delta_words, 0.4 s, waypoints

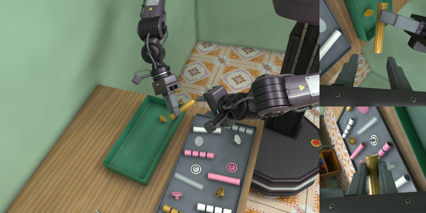R -53 710 573, 25 69 -68, -46 70 55, 19. L 43 672 555, -46 65 60, -40 -76 52, 44. Camera 863, -11 76 64, 99 15 0

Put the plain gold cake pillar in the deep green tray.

R left 81 down 31 near 15 tipaway 19 ccw 9 tipleft 20 close 19 L right 11 up 17 near 18 tipaway 0
